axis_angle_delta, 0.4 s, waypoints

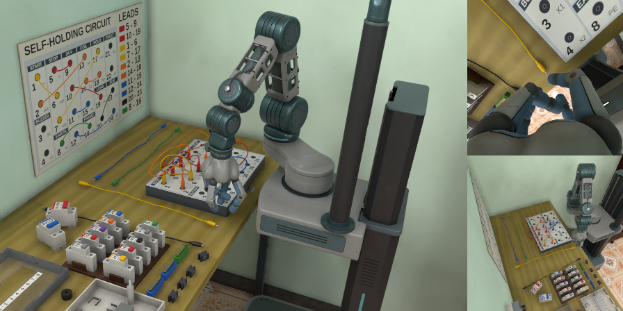R 283 145 45, 1 -1 -100, -100 2 -1, 0, tips 0 28 121, 20 0 157, 0 45 157, -20 0 158. Base. Camera -162 1314 870, 29 -83 -47, -93 -36 6

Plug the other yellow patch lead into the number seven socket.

position: 3.5 -0.3 -3.4; rotation: -0.63 -0.40 -0.67 10.2; thumb: 0.0 0.0 0.0; index: 0.1 0.0 0.0; middle: 0.0 0.1 0.0; ring: 0.0 0.0 0.0
base: 0.0 0.0 0.0
